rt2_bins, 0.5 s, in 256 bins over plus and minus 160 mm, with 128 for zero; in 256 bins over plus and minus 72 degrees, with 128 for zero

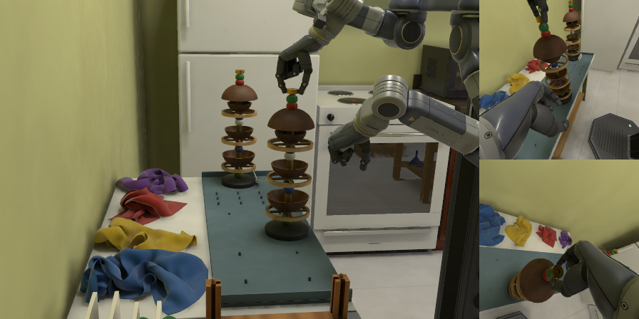R 470 56 403, 0 0 -100, 86 -52 0, 16, tips 14 25 124, 15 68 125, 7 44 63, -10 40 57, -22 40 51. L 354 217 253, -29 -31 -91, -72 70 0, 19, tips 15 -23 125, 16 -71 125, 6 -43 74, -10 -40 66, -22 -39 60. Base. Camera 747 1347 601, -11 -95 -28, -99 11 1

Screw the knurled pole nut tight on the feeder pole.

0 128 127 128 128 129 224 199 128 127 128 128 129 128 127 128 136 128 128 133 128 127 133 128 128 128 128 128 128 204 128 128 128 128 128 128 128 128 128 128 128 128 128 128 128 128 128 128
